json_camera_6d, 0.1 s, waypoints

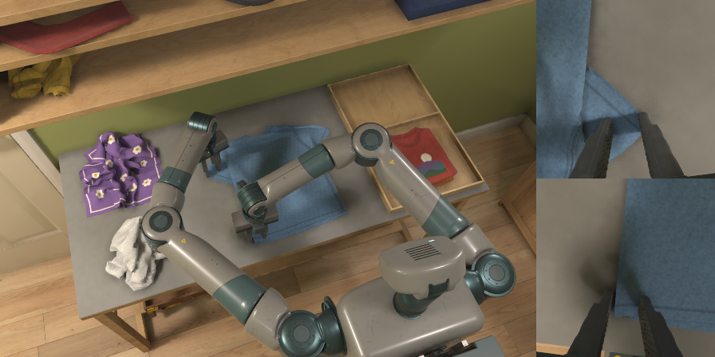R -36 180 1475, 1 49 87, 95 -27 14, 34. L -190 -28 1592, 1 49 87, -84 48 -26, 34. Base. Camera 2191, -1 -49 -87
{"right": {"position": [-0.036, 0.180, 1.475], "rotation": [-0.304, -0.830, 0.468, 0.953, -0.269, 0.142], "gripper": 0.034}, "left": {"position": [-0.190, -0.028, 1.592], "rotation": [0.546, 0.728, -0.414, -0.837, 0.480, -0.262], "gripper": 0.034}, "base": [0.000, 0.000, 0.000]}

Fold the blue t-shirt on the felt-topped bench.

{"right": {"position": [-0.036, 0.182, 1.478], "rotation": [-0.304, -0.830, 0.467, 0.953, -0.269, 0.141], "gripper": 0.034}, "left": {"position": [-0.189, -0.026, 1.596], "rotation": [0.546, 0.728, -0.414, -0.837, 0.480, -0.262], "gripper": 0.034}, "base": [0.000, -0.001, 0.000]}
